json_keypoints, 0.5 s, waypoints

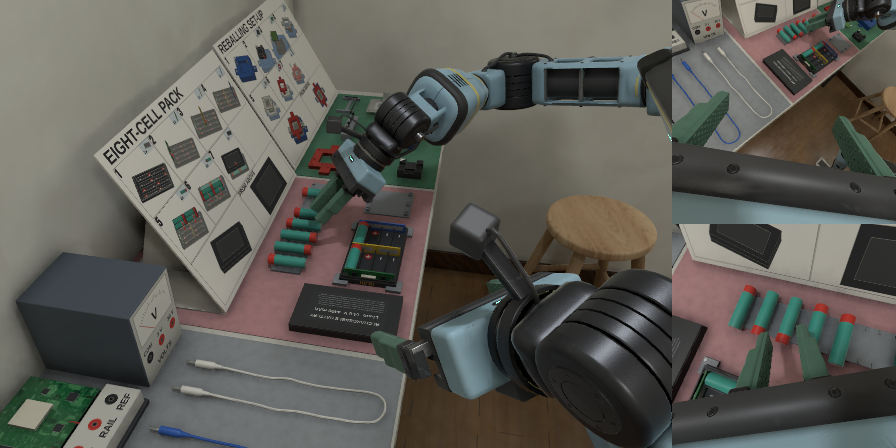R 682 -88 64, 61 31 -73, 48 -88 3, 27. L 460 350 272, 45 -67 -59, -79 -61 9, 110. Base. Camera 468 725 634, 18 -79 -58, -98 -21 -2
{"right": {"points": [608.2, -125.3, 151.6, 670.4, -67.1, 63.8, 692.9, -108.2, 65.1]}, "left": {"points": [405.5, 429.5, 343.4, 408.6, 309.8, 277.9, 510.7, 389.4, 266.2]}, "base": [0.0, 0.0, 0.000]}

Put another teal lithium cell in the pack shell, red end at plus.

{"right": {"points": [631.4, -86.3, 148.4, 711.7, -58.7, 60.5, 714.5, -105.5, 60.8]}, "base": [0.0, -0.1, 0.000]}
